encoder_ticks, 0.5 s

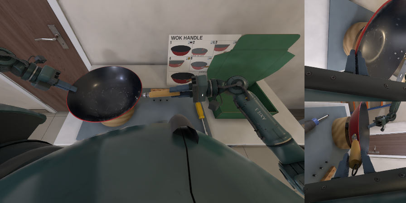R joints 30 35 -38 108 -77 62 -152, 397 -9 1019, -7 95 -32, -11 31 94, 28. L joints 57 103 -75 106 -54 57 0, 349 437 986, 26 -49 -83, 12 -84 53, 3. Torso joints 448. Base. Head 12 55. Camera 99 15 1365, 56 12 -82, 21 -98 0
2387,2442,1620,3281,1176,2752,323,28,2693,3219,1195,3252,1437,2700,2042,3,448,0,0,2048,2185,2675

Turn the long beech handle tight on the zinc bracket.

2399,2457,1598,3282,1191,2732,597,0,2693,3217,1195,3248,1440,2703,2045,0,448,0,0,2048,2185,2674
